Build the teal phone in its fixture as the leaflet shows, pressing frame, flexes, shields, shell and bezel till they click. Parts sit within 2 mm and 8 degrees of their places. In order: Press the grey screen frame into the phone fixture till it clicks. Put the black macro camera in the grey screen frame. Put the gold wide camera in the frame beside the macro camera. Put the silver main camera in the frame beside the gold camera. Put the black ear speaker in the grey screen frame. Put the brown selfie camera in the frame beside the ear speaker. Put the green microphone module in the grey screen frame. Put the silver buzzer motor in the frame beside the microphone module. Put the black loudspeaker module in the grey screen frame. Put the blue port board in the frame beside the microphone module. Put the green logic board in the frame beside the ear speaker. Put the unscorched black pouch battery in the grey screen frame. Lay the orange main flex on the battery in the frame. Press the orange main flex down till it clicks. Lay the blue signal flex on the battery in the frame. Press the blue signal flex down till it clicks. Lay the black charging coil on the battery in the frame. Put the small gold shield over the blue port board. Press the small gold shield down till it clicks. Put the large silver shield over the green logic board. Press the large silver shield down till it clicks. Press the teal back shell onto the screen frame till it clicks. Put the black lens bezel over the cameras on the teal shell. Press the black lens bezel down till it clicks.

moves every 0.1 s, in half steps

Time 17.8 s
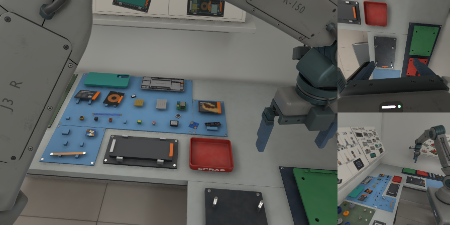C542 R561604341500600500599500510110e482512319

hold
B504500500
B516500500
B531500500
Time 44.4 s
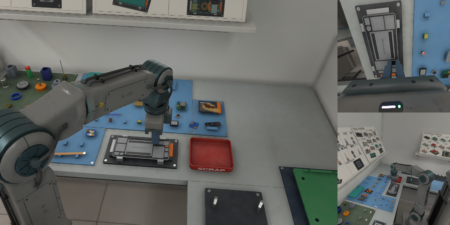C542 R494661394500600500506500600010e441589325

R500510500
R500506500
R500504500
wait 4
R502504498
hold
R500504498
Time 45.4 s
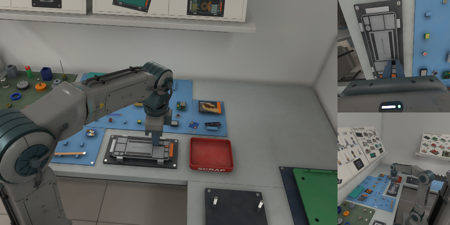C542 R494662394500600500506500600010e441589325

R496504499
R496504501
R497504505
R503500503
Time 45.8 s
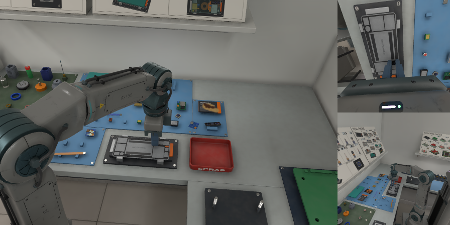C542 R494663394500600500506500600010e441589325

R504500501
hold
R500500500
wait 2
R500500500500500500505
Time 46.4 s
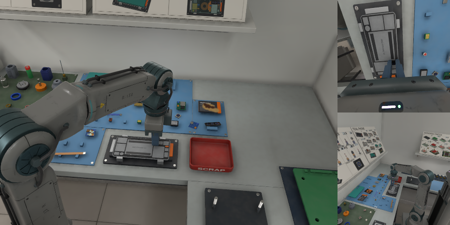C542 R494663394500600500506500600010e441589325

hold
hold
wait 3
R500494500
R500486500
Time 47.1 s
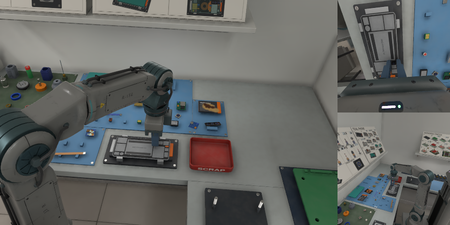C542 R494662394500600500506500600015e441589325

R494484501
R487486505500500500511
R474484512
R461482517
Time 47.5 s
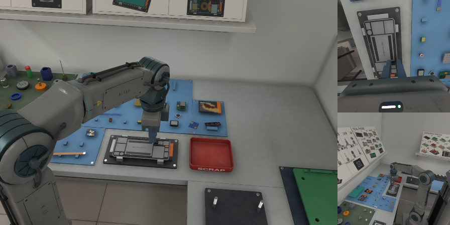C542 R491659395500600500506500600015e440589324

R442484525
R427486531
R420488534500502500500
R416492537
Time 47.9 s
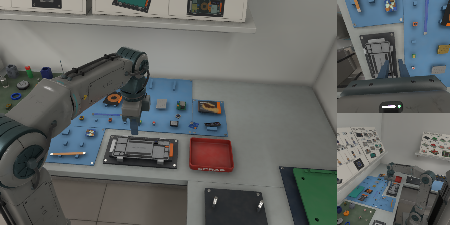C542 R477656401501600500507500600026e438588322

R413496540
R412498538
R412502538
R414506538
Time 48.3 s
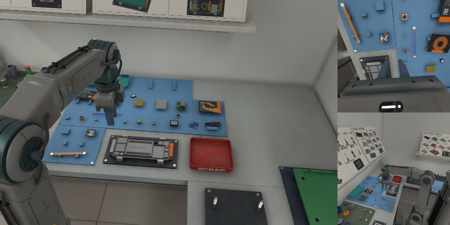C542 R457655410501600500507500600026e437589324

R416510537500502502500
R420512534
R427514533
R439516528
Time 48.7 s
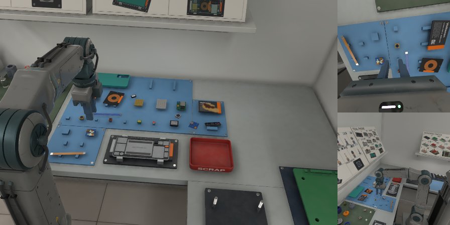C542 R440658417500600500508500600026e437589330

R453516521
R468514513
R481512508
R491510504
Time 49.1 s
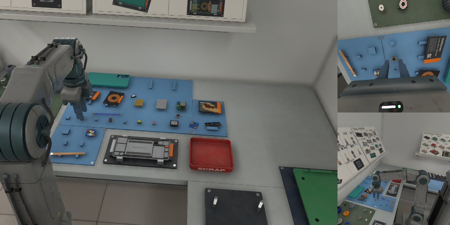C542 R433661420500600500508500600026e436589333

hold
hold
R500500500
hold
R500500500500500500493
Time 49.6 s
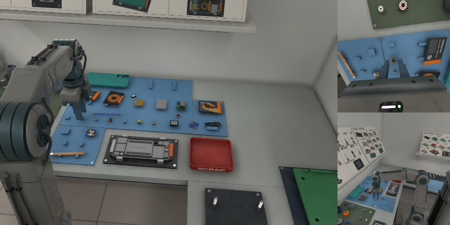C542 R432662421500600500508500600026e436589333

R500504500500498500500
R500510500500496500500
R500512500
R500512502
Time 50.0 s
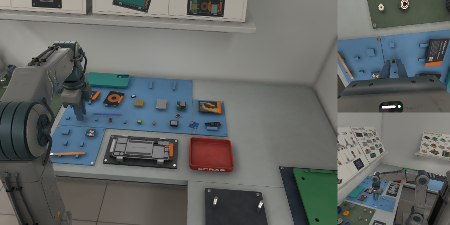C542 R432664421500600500506500600019e436589334

R500508500
R502504500
hold
R500502500
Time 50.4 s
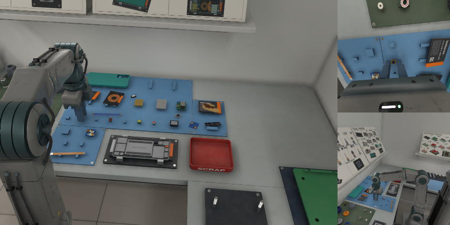C542 R432664421500600500507500600019e437589334

R500502500500500500495
R500500500
hold
hold
R500500500500500500495
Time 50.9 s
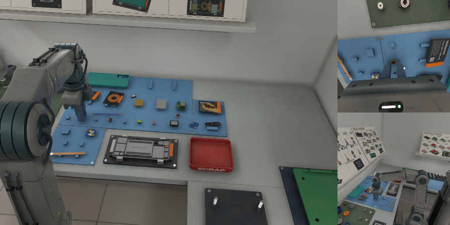C542 R432665421500600500507500600014e437589334

hold
hold
hold
R500488500
R500478500
